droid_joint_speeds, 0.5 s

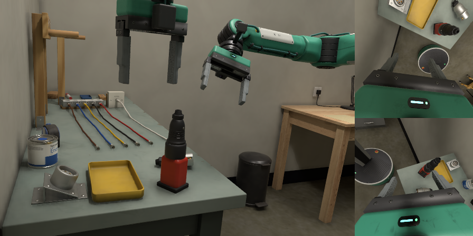R joints 80 39 -80 95 -61 69 -86, 576 -56 226, -22 66 -72, 74 59 32, 99. L joints 101 46 -94 100 98 -93 31, 595 235 273, 0 0 -100, -39 -92 0, 84. Torso joints 648. Camera 292 642 320, 50 -84 -22, -85 -52 7

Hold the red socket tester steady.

[-0.49, 0.05, 0.11, -0.02, 0.32, -0.77, 0.18, 0.14, -0.06, -0.38, -0.02, -0.17, -0.02, 0.09, -0.20, 0.32, -0.001]
